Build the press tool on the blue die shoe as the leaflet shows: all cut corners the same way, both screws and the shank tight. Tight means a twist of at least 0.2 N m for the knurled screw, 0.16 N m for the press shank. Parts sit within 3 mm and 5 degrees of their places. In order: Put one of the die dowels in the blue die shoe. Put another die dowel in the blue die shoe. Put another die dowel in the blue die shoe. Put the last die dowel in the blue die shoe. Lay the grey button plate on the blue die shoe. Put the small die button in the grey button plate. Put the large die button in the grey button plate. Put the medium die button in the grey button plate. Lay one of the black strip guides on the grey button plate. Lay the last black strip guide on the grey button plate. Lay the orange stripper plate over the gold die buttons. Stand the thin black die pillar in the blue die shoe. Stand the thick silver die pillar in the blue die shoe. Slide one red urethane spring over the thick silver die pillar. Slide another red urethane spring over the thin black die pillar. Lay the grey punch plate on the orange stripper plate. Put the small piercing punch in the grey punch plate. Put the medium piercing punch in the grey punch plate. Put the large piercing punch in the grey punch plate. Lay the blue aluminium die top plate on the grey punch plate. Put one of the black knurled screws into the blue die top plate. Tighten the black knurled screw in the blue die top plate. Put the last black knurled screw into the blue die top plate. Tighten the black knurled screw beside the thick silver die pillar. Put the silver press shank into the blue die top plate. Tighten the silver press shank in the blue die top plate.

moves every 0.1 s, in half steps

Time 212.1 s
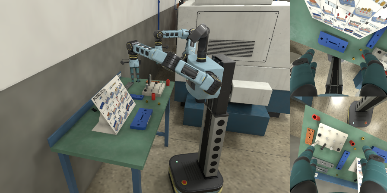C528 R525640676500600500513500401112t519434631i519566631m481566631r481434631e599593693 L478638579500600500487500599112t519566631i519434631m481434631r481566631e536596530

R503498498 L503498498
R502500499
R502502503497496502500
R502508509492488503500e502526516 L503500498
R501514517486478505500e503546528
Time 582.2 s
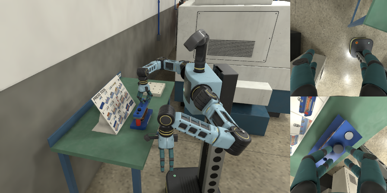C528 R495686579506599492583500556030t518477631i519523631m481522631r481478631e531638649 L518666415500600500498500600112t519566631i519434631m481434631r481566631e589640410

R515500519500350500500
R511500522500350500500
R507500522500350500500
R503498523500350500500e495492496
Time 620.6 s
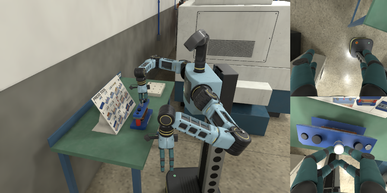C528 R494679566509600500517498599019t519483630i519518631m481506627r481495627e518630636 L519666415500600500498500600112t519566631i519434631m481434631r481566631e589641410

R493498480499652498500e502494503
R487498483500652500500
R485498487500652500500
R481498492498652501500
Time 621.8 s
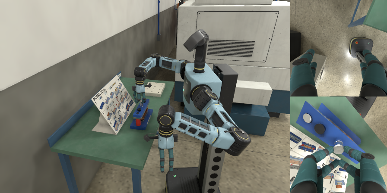C528 R484679565492600495534498406019t519482630i519518631m481506627r481495627e520627638 L518666415500600500498500600112t519566631i519434631m481434631r481566631e589641410

R501498517498602501500
R503498510500556500500
hold
hold
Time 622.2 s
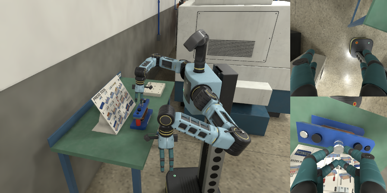C528 R484679567490600498499498400019t519482630i519518631m481506627r481495627e520627638 L518666415500600500498500600112t519566631i519434631m481434631r481566631e589641410

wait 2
R503500500500498500500t500508498i500487495m500494497r500506497
R504500499500488500500t500499500i500499500m500499500r500499500
R505500494500448500500t500498500i500502500m500502500r500498500
R507498487500402500500t500496500i500504500m500504500r500496500e500498500
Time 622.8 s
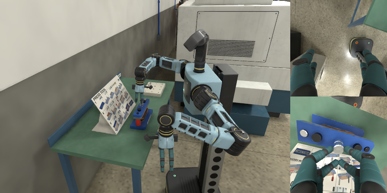C528 R484679567491600498503498400022t519481631i519519631m481506627r481493627e520627638 L518666415500600500498500600112t519566631i519434631m481434631r481566631e589641410

R511498482500368500500
R514498482501354502500i500502500
R516498485501352502500t500500499m500507501r500493501
R520498490501350502500t500501500m500509503r500491503
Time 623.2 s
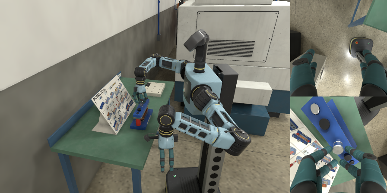C528 R486679563495600492576499435028t519478630i519522631m481511627r481489627e519628638 L518666415500600500498500600112t519566631i519434631m481434631r481566631e589641410

R524500495501350502500t500500501m500510503r500490503
R524500499500350503500m500508503r500492503
R524500505500350500500e499502498
R522500509500350500500m500503501r500497501e498500497
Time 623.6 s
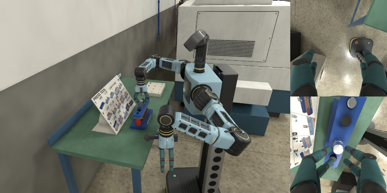C528 R490679562502600491599500517028t519478631i519522631m481521631r481479631e519629638 L518666415500600500498500600112t519566631i519434631m481434631r481566631e589641410

R520498513500350500500i500501500
R519498515500350500500
R516498518500350500500m500501500r500499500
R511500522500350500500
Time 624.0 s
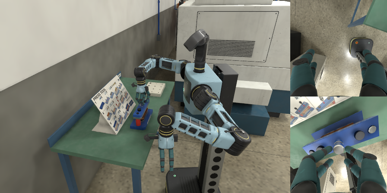C528 R493679565508600495551500586029t519478631i519523631m481522631r481478631e519630637 L518666415500600500498500600112t519566631i519434631m481434631r481566631e589641410

R505500524500350500500
R501500524500350500500
R498500524502350499500e498498497
R494500522502350499500e498494497
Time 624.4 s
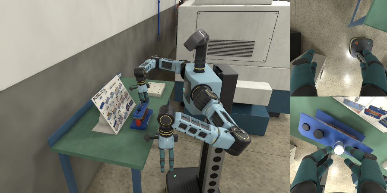C528 R493679568509600503467500594029t519478631i519523631m481523631r481477631e518630637 L518666415500600500498500600112t519566631i519434631m481434631r481566631e589641410

R489498518500350500500e499494498
R485498517500350500500e500494500
R481498512500350500500
R480500507500350500500
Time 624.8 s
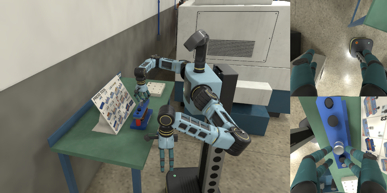C528 R490679571503600509406500535029t519478631i519523631m481523631r481477631e518629637 L518666415500600500498500600112t519566631i519434631m481434631r481566631e589641410

R481500502500350500500
R480500497500350500500
R482498493500350500500
R486498491500358500500
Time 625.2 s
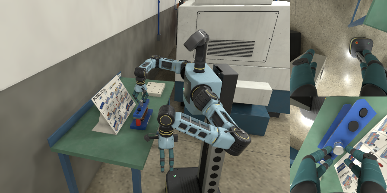C528 R487679571496600508413500451029t519478631i519523631m481523631r481477631e518630637 L518666415500600500498500600112t519566631i519434631m481434631r481566631e589641410

R490498493500398500500
R496500498501444502500
hold
hold
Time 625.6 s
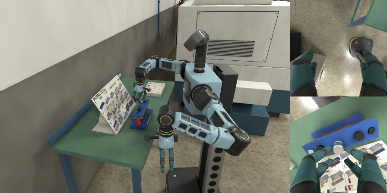C528 R485679570492600506443500418029t519478631i519523631m481523631r481477631e519630637 L518666415500600500498500600112t519566631i519434631m481434631r481566631e589641410

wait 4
R502500503
hold
hold
Rt500506500i500496500m500495500r500505500
R502500503500502500500
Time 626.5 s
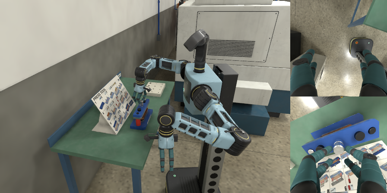C528 R485679570492600506443500418027t519479631i519522631m481522631r481478631e519630637 L518666415500600500498500600112t519566631i519434631m481434631r481566631e589641410

R502500503500504500500t500506500i500496500m500495500r500505500
Rt500500499i500496500m500496500r500504500
R504498502500504500500t500510496i500487495m500488495r500512495
R504500502500514500500t500518492i500474489m500476489r500523489
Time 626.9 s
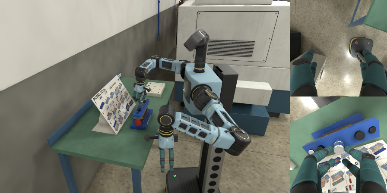C528 R485679570492600506441500419022t519482631i519520631m481515630r481485630e519630637 L518666415500600500498500600112t519566631i519434631m481434631r481566631e589641410

R508500507500552500500t500522491i500470485m500474486r500526486
R513498510498598501500t500520492i500472487m500483491r500517491e500496500
R518498511498632501500t500519492i500473487m500487493r500513493e499494498
R522498509500646500500t500517493i500475489m500489495r500511495e498496497
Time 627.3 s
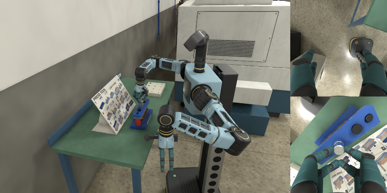C528 R487679571495600508412500452019t518483631i519519631m481505626r481494626e519630637 L518666415500600500498500600112t519566631i519434631m481434631r481566631e589641410

R524498505500648500500t500515494i500477490m500491496r500509496e498498497
R524498502500650500500i500478491m500492496r500508496e499500498
R523498497500650500500t500514495i500479492m500493497r500507497
R521498494498650501500t500513495i500480492m500494497r500506497
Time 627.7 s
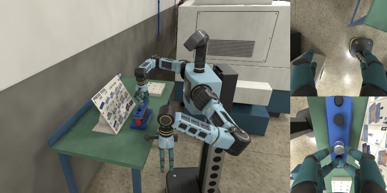C528 R491679571503600509406500535019t518483631i519519631m481506627r481494627e518630637 L518666415500600500498500600112t519566631i519434631m481434631r481566631e589641410

R517498489498650501500t500513496i500481493
R515500486498650501500t500512496i500482493m500495498r500505498
R511500484500650500500m500496498e502500503
R507500482500650500500t500512496i500483494r500504499e502496503
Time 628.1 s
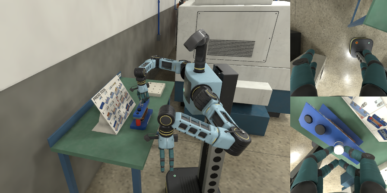C528 R493680568509600503466500594020t518483631i519519631m481506627r481494627e518631637 L518666415500600500498500600112t519566631i519434631m481434631r481566631e589641410

R504500482500650500500t500511496i500484494m500497498r500503498e502494503
R499500483500650500500i500485495m500498499r500502499e502498503
R495498484500650500500t501510497i500486495e502496503
R489498486498650501500e504494505
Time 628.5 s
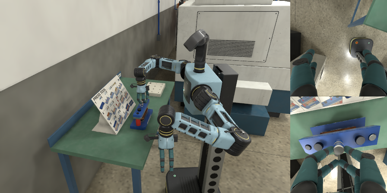C528 R493680565508600496550500587020t518483631i519519631m481506627r481493627e519630637 L518666415500600500498500600112t519566631i519434631m481434631r481566631e589641410

R487500490498650501500i500485495
R485500494498650501500
R483500498500650500500
R481500502500650500500i500487495m500498499
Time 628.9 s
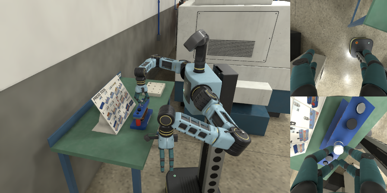C528 R490680563502600491598500518020t519482631i519519631m481507627r481493627e519629638 L518666415500600500498500600112t519566631i519434631m481434631r481566631e589641410

R482500506500650500500
R483500511500650500500m500499500r500501500
R487500515500650500500e501486502
R489500518500650500500t500510497i500488496e500490500
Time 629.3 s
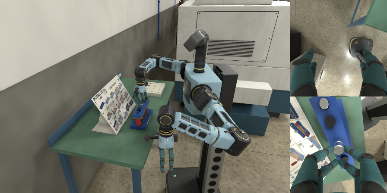C528 R486680564494600493577500436020t519482631i519519631m481507628r481493628e519628638 L518666415500600500498500600112t519566631i519434631m481434631r481566631e589641410

R493500520500650500500e500488500
R496500521500642500500t500509497m500500499r500501500
R499498516500602500500i500489496r500500499
R502500509501556502500t500508497m500501500r500499500
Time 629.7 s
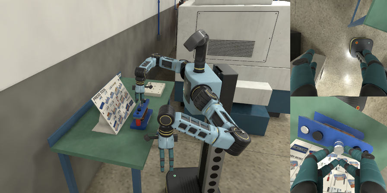C528 R484680567491600499508500400020t519482631i519519631m481508627r481493628e519627638 L518666415500600500498500600112t519566631i519434631m481434631r481566631e589641410

hold
Rt500510497i500486495m500498499r500502499
Rt500512496i500484494m500495498r500505498
Ri500483493m500494497r500506497
Rt500506498i500491497m500498499r500502499
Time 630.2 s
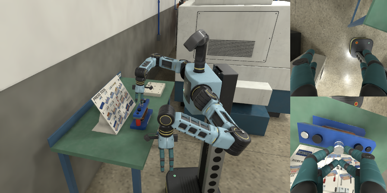C528 R484680567490600501499501400020t518482631i519519631m481506627r481494627e519627638 L518666415500600500498500600112t519566631i519434631m481434631r481566631e589641410

R503498500498496501500t500499500i500501500m500501500r500499500
R503498498500470500500t500498500i500503500m500504501r500496501
R506498491500424500500t500496500i500504500m500505501r500495501
R507500487500384500500t500496500i500504500m500505501r500495501
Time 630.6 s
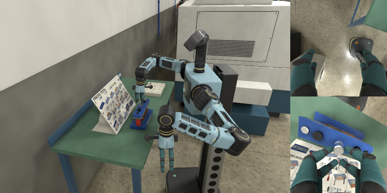C528 R485680566491600499515500401025t518480631i519521631m481509628r481491628e519627638 L518666415500600500498500600112t519566631i519434631m481434631r481566631e589641410

R511500484499360498500i500502500
R515500486499352498500t500499500i500500501m500507502r500493502
R519500488500350500500i500499500m500508502r500492502e500504500
R521500491498350501500m500508502r500492502e501502502
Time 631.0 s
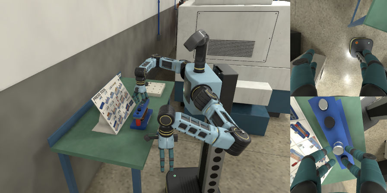C528 R486680564495600492583500444030t518477631i519523631m481516629r481484629e519629638 L518666415500600500498500600112t519566631i519434631m481434631r481566631e589641410

R524498495500350500500m500506502r500494502
R523498500500350500500m500504501r500496501
R522498506500350500500
R521500511500350500500
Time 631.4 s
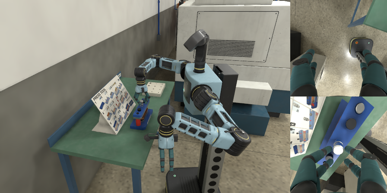C528 R490680563503600491596500527029t518477631i519522631m481522631r481478631e519629638 L518666415500600500498500600112t519566631i519434631m481434631r481566631e589641410

R521500514500350500500r500499500
R517500519500350500500
R513500520500350500500e498500497
R509500521499350498500e498496497
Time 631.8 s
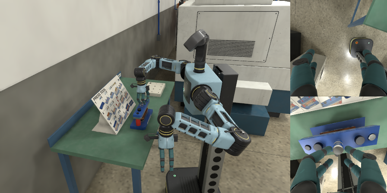C528 R493680566509600497531500595029t518477631i519522631m481522631r481478631e519630638 L518666415500600500498500600112t519566631i519434631m481434631r481566631e589641410

R505500524500350500500
R500498523500350500500
R495498524500350500500
R490498520500350500500
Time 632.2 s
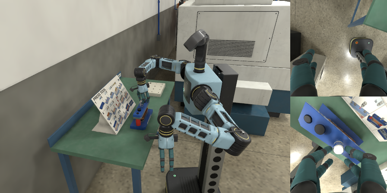C528 R493680569508600504457500590029t518477631i519522631m481522631r481477631e519630637 L518666415500600500498500600112t519566631i519434631m481434631r481566631e589641410

R486500518500350500500
R484500512500350500500
R482500509500350500500e500494500
R481500505501350502500
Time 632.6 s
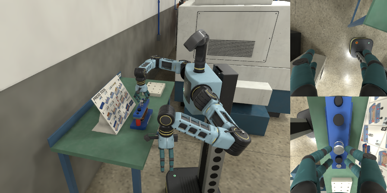C528 R490680571502600509401500515029t518477631i519522631m481522631r481477631e518631637 L518666415500600500498500600112t519566631i519434631m481434631r481566631e589641410

R481500502501350502500
R482498496501350502500
R484498492500350500500
R487498490500376500500
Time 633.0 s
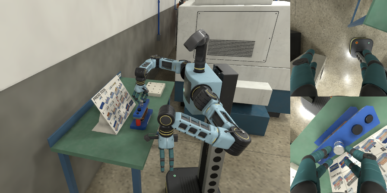C528 R486680570494600507425500434029t518477631i519522631m481522631r481477631e519630637 L518666415500600500498500600112t519566631i519434631m481434631r481566631e589641410

R494500495500422500500
hold
R501500502500490500500
hold
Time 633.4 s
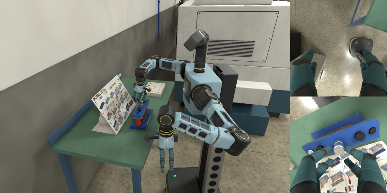C528 R485680570492600505443500418029t518477631i519522631m481522631r481477631e519630637 L518666415500600500498500600112t519566631i519434631m481434631r481566631e589641410

hold
Rt500506500i500495500m500496500r500504500
R501500502500502500500
R501498502500504500500t500506500i500495500m500496500r500504500
R502498503t500501500i500501500m500496500r500504500
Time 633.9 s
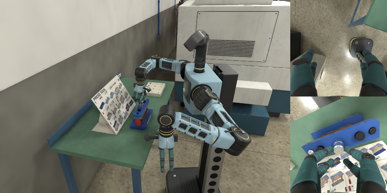C528 R485680570492600506442500418023t518481632i519520631m481519631r481481631e519630637 L518666415500600500498500600112t519566631i519434631m481434631r481566631e589641410

R502500503500504500500t500507498i500491497m500493498r500507498
R504500505500514500500t500516494i500477491m500481492r500520492
R508500507500552500500t500522489i500467483m500472485r500528485
R513500510500598500500t500519491i500470485m500480489r500520489e500492500
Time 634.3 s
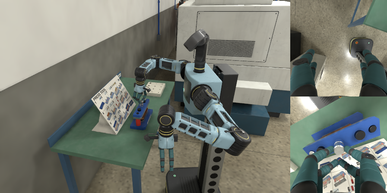C528 R486680570493600506435500424019t518483631i519519631m481506626r481494626e519630637 L518666415500600500498500600112t519566631i519434631m481434631r481566631e589641410

R518498511500632500500t500518493i500473488m500489495r500511495e498494497
R522498509501646502500t500516494i500476490m500491496r500508496
R524498505501648502500t500515495i500477491m500492497r500507497
R524498502500650500500t501514494i500478491m500494497r500506497
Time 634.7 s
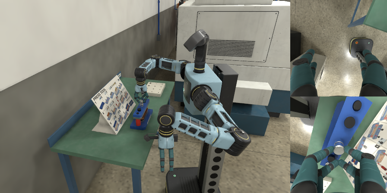C528 R489680572499600510400500493019t518483631i519519631m481506627r481494627e518630637 L518666415500600500498500600112t519566631i519434631m481434631r481566631e589641410

R523500497498650501500t501513495i500480492m500495498r500505498
R521500494498650501500t500512496i500481493m500496499r500504499
R519500488500650500500t500511496i500482494m500497499r500503499e501500502
R515500486500650500500i500483494m500498499r500502499e501498502
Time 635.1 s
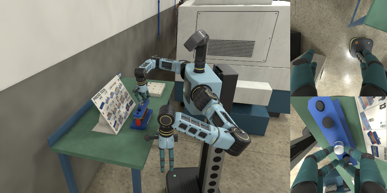C528 R492680570506600507430500571020t518483631i519519631m481506627r481493627e518631637 L518666415500600500498500600112t519566631i519434631m481434631r481566631e589641410

R511500484500650500500t500510497i500484495m500499499r500501499e502494503
R507500482500650500500i500485495
R504500482500650500500t500509497i500486495m500499500r500501500
R499500483500650500500t500510497m500500501r500501500
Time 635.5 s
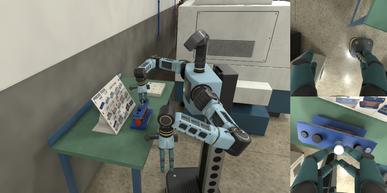C528 R493680567510600500509500600020t518482631i519519631m481507627r481493627e519630637 L518666415500600500498500600112t519566631i519434631m481434631r481566631e589641410

R495500484498650501500
R491500484498650501500t500510497i500487496r500501500
R487500490498650501500t500509497m500500499r500499500e504496505
R484500492500650500500i500488496m500501499e501492502
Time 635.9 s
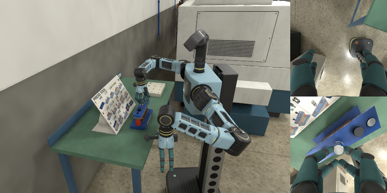C528 R491680563505600492582500557020t518482631i519519631m481508628r481493628e519630638 L518666415500600500498500600112t519566631i519434631m481434631r481566631e589641410

R482500496500650500500t500508498i500489497m500502500r500498501e501490502
R481500502500650500500m500501500r500499500e501492502
R482500506498650501500t501510497i500487496m500499500r500501500e502494503
R483500511498650501500m500498499r500502499e502494503
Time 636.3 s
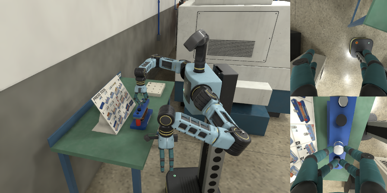C528 R488680563498600491597500475020t518482632i519519631m481509628r481491628e519629638 L518666415500600500498500600112t519566631i519434631m481434631r481566631e589641410

R485500514498650501500e501494502
R489500518500650500500i500488496m500499500r500500499e500492500
R491500522500650500500t500509497m500501500r500499500
R496500521500642500500m500501501
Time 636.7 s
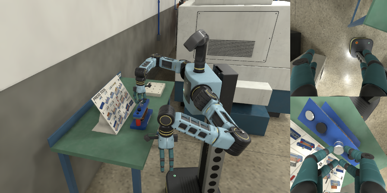C528 R485680565492600496543500410020t519482632i519519631m481508627r481492627e519627638 L518666415500600500498500600112t519566631i519434631m481434631r481566631e589641410

R499500516500602500500
Ri500487496m500499500r500501500
hold
R502500503500504500500
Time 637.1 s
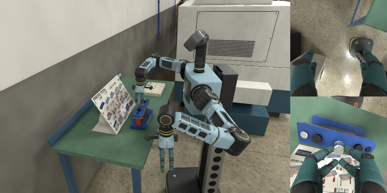C528 R484680567491600500500500400020t518482631i519519631m481508628r481492628e519627638 L518666415500600500498500600112t519566631i519434631m481434631r481566631e589641410

hold
Ri500488496m500501500r500499500
Rt500504499i500494498
R503500500500496500500t500499500i500499500m500499500r500501500
R503500498500470500500t500498500i500502500m500502500r500498500
R506500491500424500500t500496500i500504500m500504500r500496500
